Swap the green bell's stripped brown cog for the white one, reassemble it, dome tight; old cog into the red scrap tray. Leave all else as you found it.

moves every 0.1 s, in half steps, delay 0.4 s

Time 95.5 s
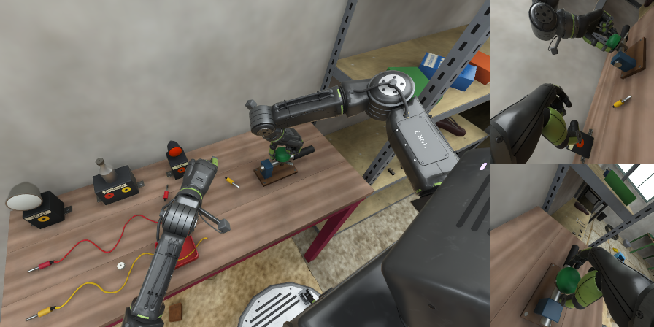C552 R533655386500600500597500526063t515508625i524586625m507586625r490541566l479540559e577582366 L473649358483577562457551425016t517475607i517431608m506457575r490460566l479461559e447654245

R503498499
hold
hold
Rt500508500i500492500m500492500
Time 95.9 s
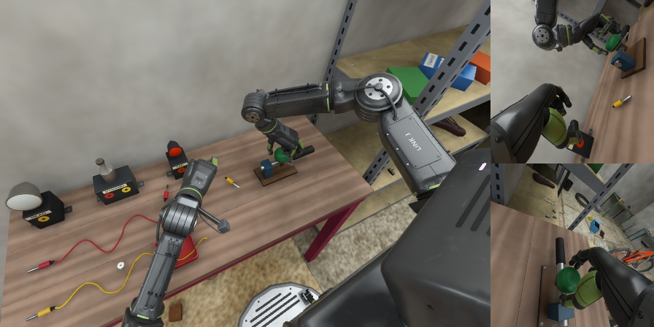C552 R533655386500600500600500495063t515508625i524586625m507586625r490541566l479540559e575582365 L473649358483577562457551425016t517475607i517431608m506457575r490460566l479461559e447654245

R503500499t500511500i500488500m500488500
R503500499500498500500t500501500i500497500m500496500
R503500499500494500500t501504500i499500500m500499500r500500499
R501498498500472500500t501513498i499497499m500496498r500500497l500500498
R501498498500444500500t501521497i499491499m499491498e510478497
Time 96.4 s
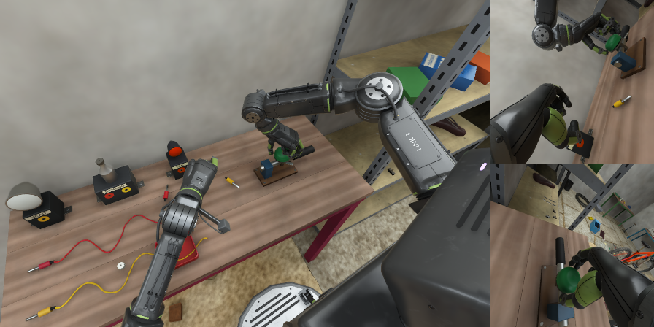C552 R533655386500600500600500496051t515513625i524580626m507580625r490541566l479540559e575582365 L473649358483577562457551425016t517475607i517431608m506457575r490460566l479461559e447654245

R503498499500416500500r500500497l501500497
R504498500500398500500t500521496i499488499m500487498r500500497
R504498500500390500500l501501498e555466502
R504498500500390500500t500522496r500500497l500500498
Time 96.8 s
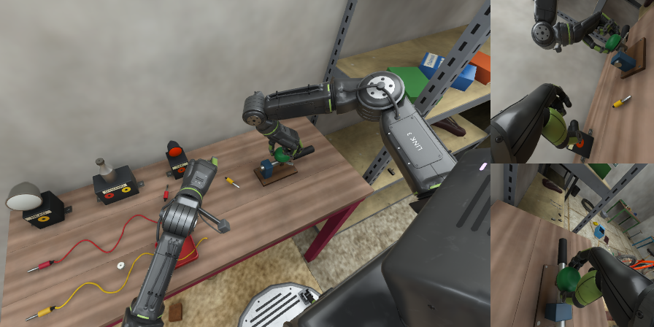C552 R533655386500600500599500517048t516516624i523579625m506580625r490541564l478540558e576580365 L473649358483577562457551425016t517475607i517431608m506457575r490460566l479461559e447654245

R503498499500390500500m500489497l500500498
R503498499497388501500e601510512
R504498500497388501500r500501497l500501498
R504498500499390502500e616538505
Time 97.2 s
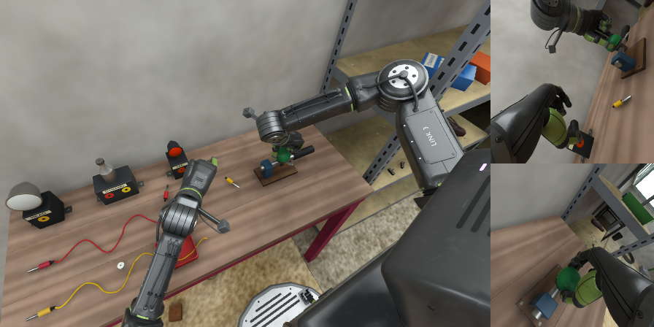C552 R533655386500600500565500576047t516515625i523577626m506578625r490540561l479540555e584575365 L473649358483576562457551426016t517475607i517431608m506457575r490460566l479461559e447654245

R504498500499392502500
R504498501499394502500t498523495r500501498l500501498
R504498501500408500500e568512486
R504498501500424500500
